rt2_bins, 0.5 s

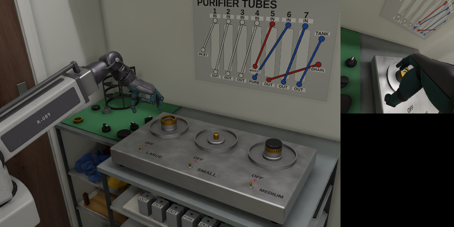R 637 -128 154, 0 0 -100, 73 -68 0, 80, tips 15 -1 122, 24 94 121, 6 95 122, -8 30 74, -18 31 65. Base. Camera -281 -905 706, 73 53 -44, 56 -82 -7

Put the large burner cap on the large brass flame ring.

0 115 204 90 127 129 78 33 128 128 128 128 128 128 128 128 128 128 128 129 128 129 131 128 128 128
